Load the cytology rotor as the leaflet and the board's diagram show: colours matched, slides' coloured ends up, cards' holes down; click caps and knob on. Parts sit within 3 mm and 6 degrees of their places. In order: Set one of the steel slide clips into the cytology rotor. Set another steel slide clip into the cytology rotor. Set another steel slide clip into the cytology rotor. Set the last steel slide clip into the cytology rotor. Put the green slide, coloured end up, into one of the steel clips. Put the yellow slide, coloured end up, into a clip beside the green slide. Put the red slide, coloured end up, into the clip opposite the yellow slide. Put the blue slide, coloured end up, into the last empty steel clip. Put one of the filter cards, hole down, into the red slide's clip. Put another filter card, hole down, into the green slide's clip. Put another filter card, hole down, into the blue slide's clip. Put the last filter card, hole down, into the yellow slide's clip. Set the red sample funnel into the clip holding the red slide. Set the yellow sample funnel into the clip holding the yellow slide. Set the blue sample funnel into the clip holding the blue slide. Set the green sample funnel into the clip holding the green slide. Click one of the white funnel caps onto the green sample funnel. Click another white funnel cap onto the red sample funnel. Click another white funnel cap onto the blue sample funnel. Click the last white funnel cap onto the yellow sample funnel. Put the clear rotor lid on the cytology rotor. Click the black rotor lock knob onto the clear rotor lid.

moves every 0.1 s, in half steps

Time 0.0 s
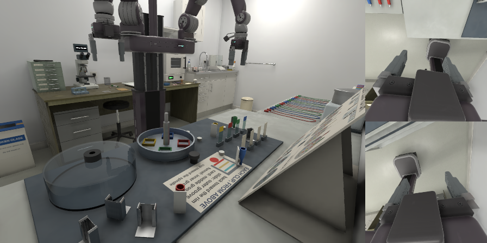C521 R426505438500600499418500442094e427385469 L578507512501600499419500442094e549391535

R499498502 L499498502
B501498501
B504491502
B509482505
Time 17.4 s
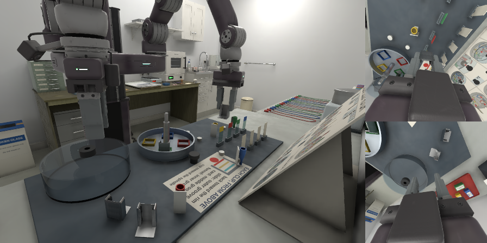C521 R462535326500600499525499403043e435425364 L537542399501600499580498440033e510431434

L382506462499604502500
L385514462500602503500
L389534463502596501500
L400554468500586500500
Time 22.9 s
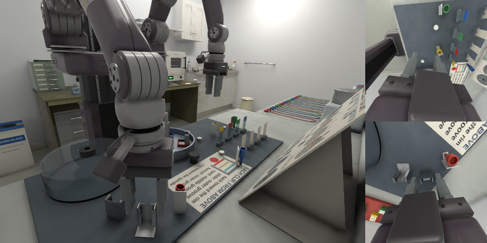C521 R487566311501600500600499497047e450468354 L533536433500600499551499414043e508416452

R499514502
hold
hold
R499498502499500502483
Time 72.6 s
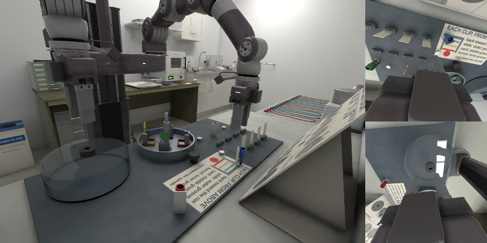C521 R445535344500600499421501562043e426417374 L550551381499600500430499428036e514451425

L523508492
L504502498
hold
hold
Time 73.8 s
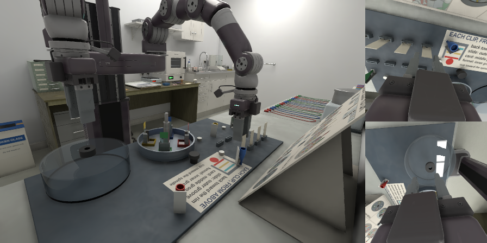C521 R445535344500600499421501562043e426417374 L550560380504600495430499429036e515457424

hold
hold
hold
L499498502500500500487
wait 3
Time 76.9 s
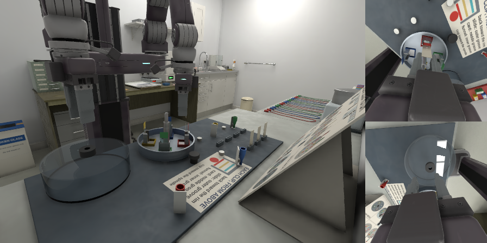C521 R444535344500600499421501562043e426417374 L502543388501600499499499400024e488428425

L508512503
L506516502
L503514502
L500512503
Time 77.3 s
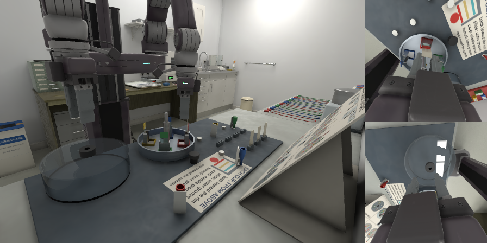C521 R444535344500600499421501562043e426417374 L503547388500600499500499400024e489431424

L498512503
hold
hold
hold
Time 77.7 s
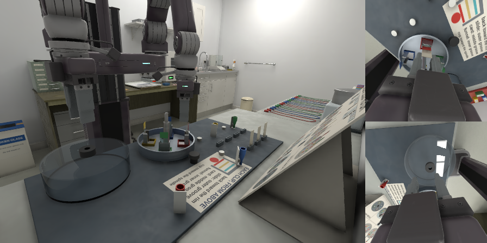C521 R444535344500600499421501562043e426417374 L503548388500600499500499400024e489432423

L500498503
hold
L500498503
hold
L500498503
hold
L500498503
L500500503
L500510503
L500522503
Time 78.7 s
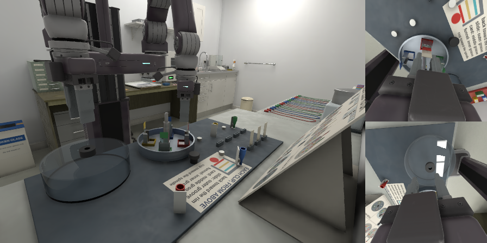C521 R444535344500600499421501562043e426417374 L503549388500600499500499400024e490433423

L499530502
L498532503
L500526503
L500518503
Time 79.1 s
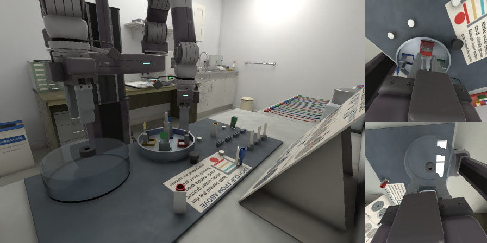C521 R444535344500600499421501562043e426417374 L503556388500600499500499400024e491438421

hold
hold
hold
L499500502500498500509
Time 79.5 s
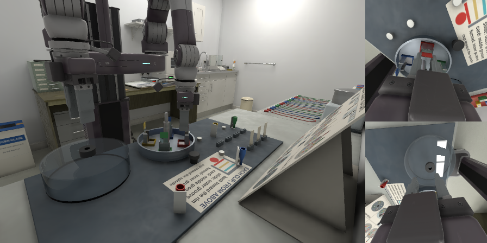C521 R444535344500600499421501562043e426417374 L503557388500600499500499400024e491439420

hold
hold
hold
L500484503
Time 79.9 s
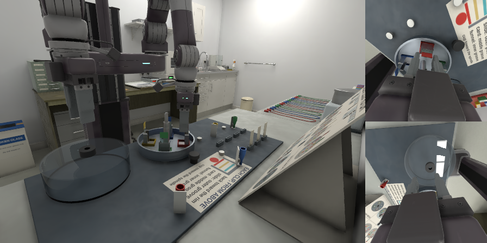C521 R444535344500600499421501562043e426417374 L503557388500600499501499400033e491439420

L500458503
L522444503500510500500
L561448504500526500500
L597464505500538500500
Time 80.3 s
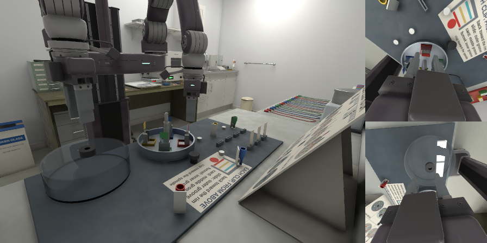C521 R444535344500600499421501562043e426417374 L511547389500600499489499401033e493432424

L619486506500544500500
L627504507500548500503
L627510507501550498500
L625512508500550497500
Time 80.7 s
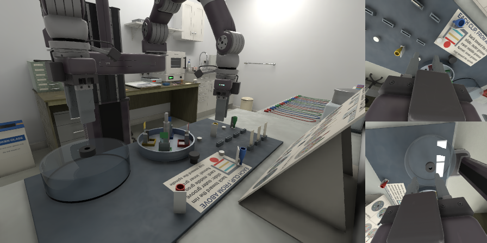C521 R445535344500600499421501562043e426417374 L538547390499600499455499411036e507438428

L625514508500548497500
L615518508500544497500
L594522506500536497500
L564520504500524497500
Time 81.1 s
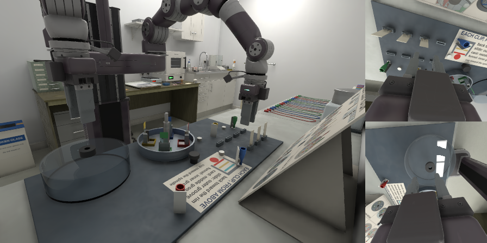C521 R445535344500600499421501562043e426417374 L560551391499600499432499427036e520450430

L528510503500512497500
hold
hold
hold
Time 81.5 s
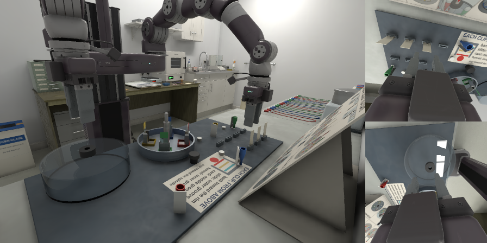C521 R444535344500600499421501562043e426417374 L562552391500600499429500429036e521453430

hold
hold
L498500499
hold
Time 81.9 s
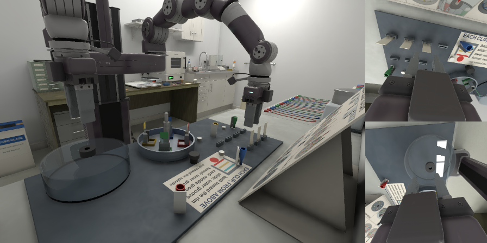C521 R445535344500600499421501562043e426417374 L562552391501600499429500429036e521454430

hold
L499498502
hold
L499500502
L497514505497500498500
L495530507493500493500
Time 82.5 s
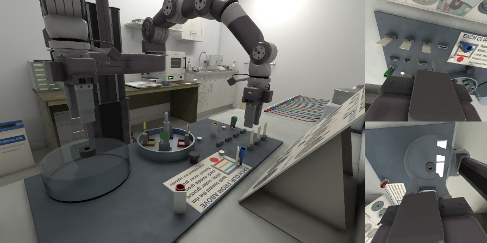C521 R445535344500600499421501562043e426417374 L561553391501600498429500429036e521454430

L497536505
L498532503497500498500
L499520502
hold
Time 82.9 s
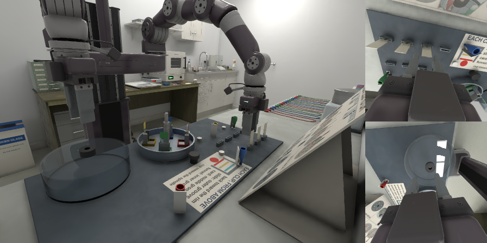C521 R445535344500600499421501562043e426417374 L561560391504600496429500429036e521457430

hold
hold
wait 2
L498498503
hold
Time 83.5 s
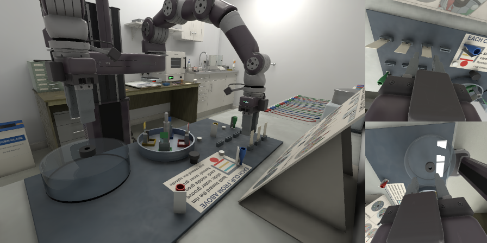C521 R445535344500600499421501562043e426417374 L561560391504600496429500429036e521457430

hold
hold
L499496502500500500486
hold
L499498502
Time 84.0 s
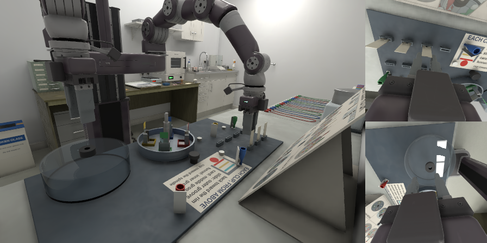C521 R445535344500600499421501562043e426417374 L561560391504600496429500429024e521457430

hold
L496486502
L493464500500502500500
L472450495500510500500
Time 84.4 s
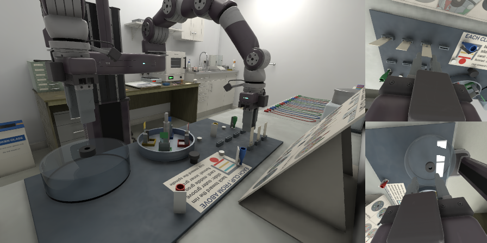C521 R445535344500600499421501562043e426417374 L560555391504600495428500430024e521454430

L435450488502520501500
L405452481503528500500
L390454478503532500500
L386456477503534502500
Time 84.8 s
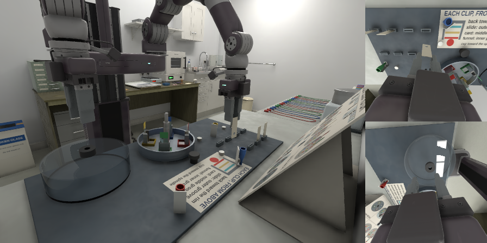C521 R444535344500600499421501562043e426417374 L540546387504600496416501446024e510441428

L386458477503536502500
L386458477503536502500
L385458479503536502500
L385460479502536504500
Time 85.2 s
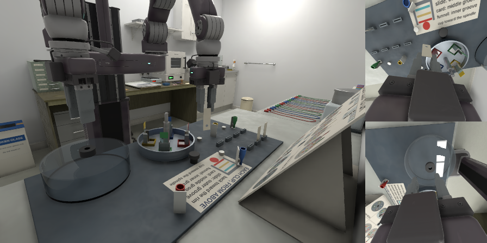C521 R444535344500600499421501562043e426417374 L516537381503600498405502470024e496430426

L383460478502536504500
L384474476500536503500
L387496476502536501500
L408526484503528502500
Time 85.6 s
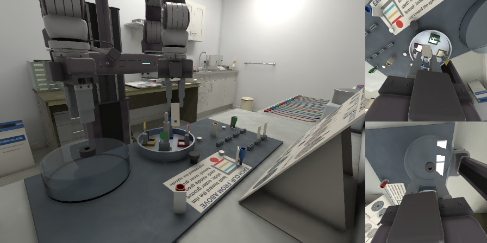C521 R444535344500600499421501562043e426417374 L493534376502600498400501495024e482426424

L443554491500518503500
L475556497
L492530501499504502500
hold
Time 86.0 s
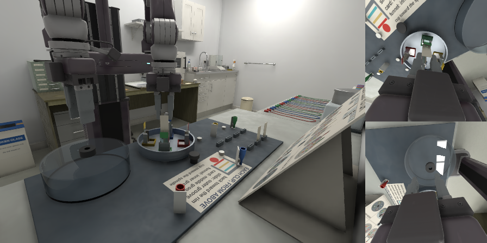C521 R445535344500600499421501562043e426417374 L488543375500600499400500501024e479432419

hold
hold
L501506496502498501500
L503512490
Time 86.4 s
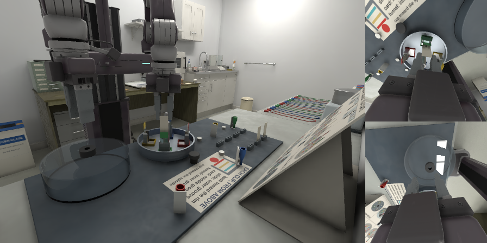C521 R444535344500600499421501562043e426417374 L488544374500600499400500500024e479433419

L501514491
L500514500
L499512502
L499510504
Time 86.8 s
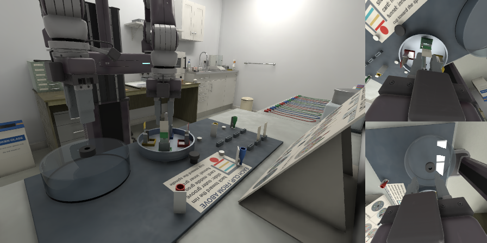C521 R444535344500600499421501562043e426417374 L488547373500600499400500500024e479436417

L500506503
L500502503
hold
hold
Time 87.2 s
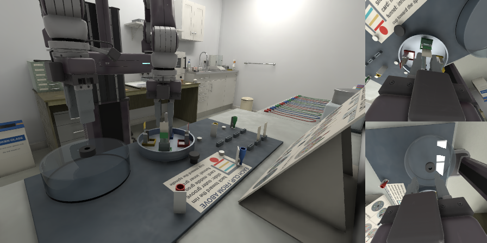C521 R444535344500600499421501562043e426417374 L488548373500600499400500500024e479437417

L500510503
L500524503
L500530503
L499530502
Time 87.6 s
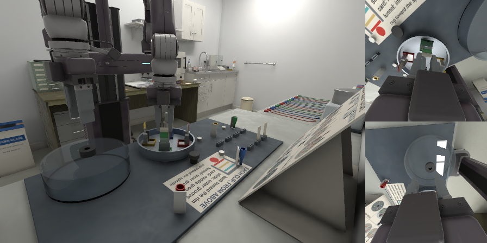C521 R444535344500600499421501562043e426417374 L488553373500600500400500500024e480440415

L499526504
L500518503
L500508503
hold
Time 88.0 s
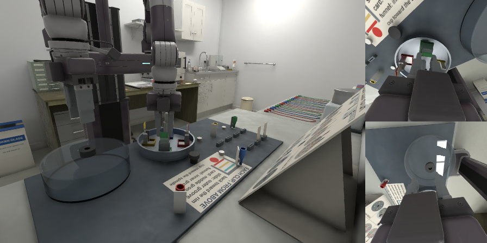C521 R444535344500600499421501562043e426417374 L488556373500600499400500500024e480443414

hold
hold
L499498502500500500510
hold
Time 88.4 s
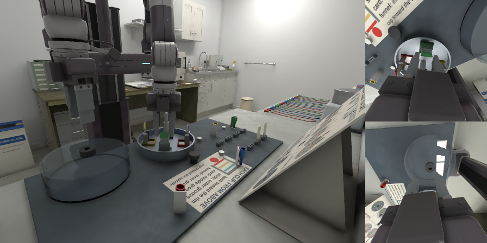C521 R444535344500600499421501562043e426417374 L488556373500600500400500500034e480443414

hold
hold
L500494503
L502472504
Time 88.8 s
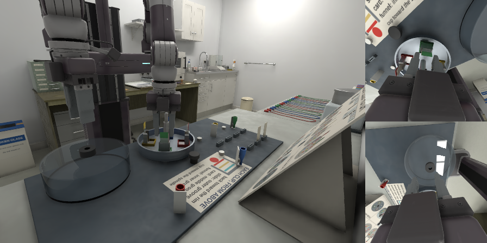C521 R444535344500600499421501562043e426417374 L488556373500600500400500500034e480443414

L511448505500498500500
L543444516500488500500
L580454530500478500500
L608476538500472500500
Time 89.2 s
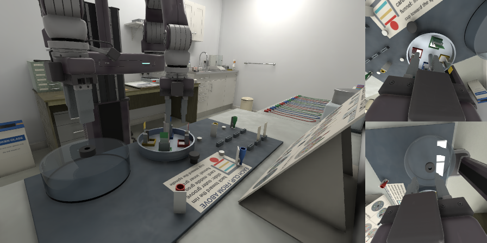C521 R444535344500600499421501562043e426417374 L499545377500600499401500489034e485435419

L620494542500468500500
L625504542501466498500
L625506542501466498500
L623508544501466498500
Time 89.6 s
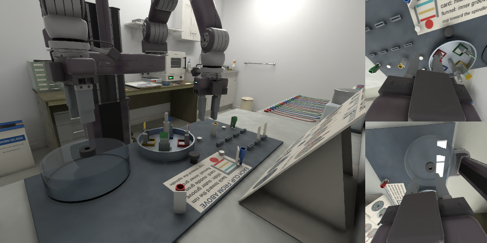C521 R444535344500600499421501562043e426417374 L525546385499600499406499465034e500436424

L623508544501468498500
L626510543501468498500
L626510543500466500500
L625510542500466500500
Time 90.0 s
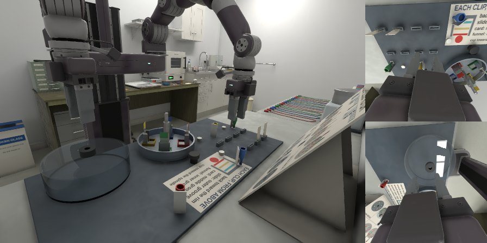C521 R445535344500600499421501562043e426417374 L552548394498600499417498444034e515443431

L619512540501468498500
L602516536500472497500
L580520530500478497500
L544514517500488497500
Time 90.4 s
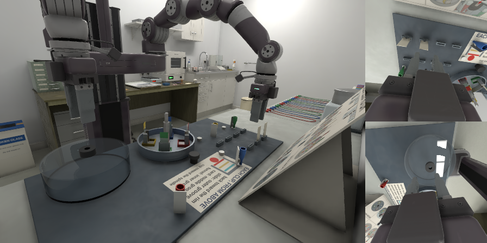C521 R445535344500600499421501562043e426417374 L571551401499600499429498430034e526454436

hold
hold
L497500500501500498500
hold
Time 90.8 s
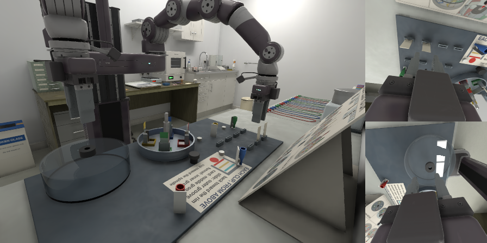C521 R444535344500600499421501562043e426417374 L572552401500600500429499429034e527455437

hold
L499498502
hold
L498506503497500498500
L497522505493500493500
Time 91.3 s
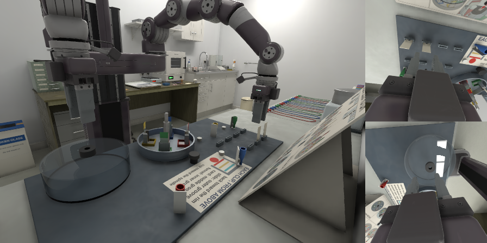C521 R445535344500600499421501562043e426417374 L572552401500600499429499429034e527455437

L495534507493500493500
L497536505
L498528503498500499500
hold
